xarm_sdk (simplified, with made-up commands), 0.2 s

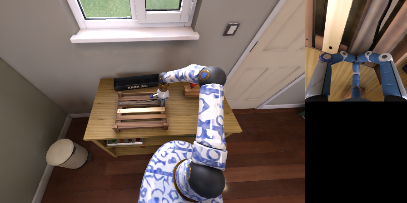R 554 180 47, 0 0 -100, 100 10 0, 7, tips 0 -11 132, 10 6 132, -10 6 132. Base. Camera 11 163 810, 57 10 -82, 17 -99 0
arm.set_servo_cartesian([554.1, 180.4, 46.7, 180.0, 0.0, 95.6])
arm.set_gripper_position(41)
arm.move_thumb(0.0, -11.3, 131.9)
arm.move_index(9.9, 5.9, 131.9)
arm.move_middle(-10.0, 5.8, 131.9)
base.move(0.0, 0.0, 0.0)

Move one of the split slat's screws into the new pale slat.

arm.set_servo_cartesian([553.7, 180.2, 45.8, 180.0, 0.0, 95.7])
arm.set_gripper_position(0)
arm.move_thumb(0.0, -9.5, 131.1)
arm.move_index(7.2, 4.1, 130.2)
arm.move_middle(-7.3, 4.1, 130.2)
base.move(-0.2, 0.1, 0.0)
